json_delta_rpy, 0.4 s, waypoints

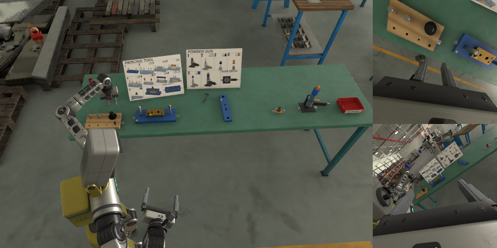R 288 -182 501, 37 91 -20, 83 -42 -36, 110. L 183 634 235, 1 0 -100, 100 -8 1, 32. Base. Camera 239 -627 1518, 20 58 -79, 94 -34 -1

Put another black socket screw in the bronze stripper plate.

{"right": {"position": {"x": 0.0, "y": 0.2, "z": 0.2}}, "left": {"position": {"x": -25.3, "y": 2.1, "z": -150.0}, "rotation": {"roll": -0.1, "pitch": 0.6, "yaw": 18.0}}, "base": {"forward": 0.1, "left": 0.0, "turn_left": 0.0}}
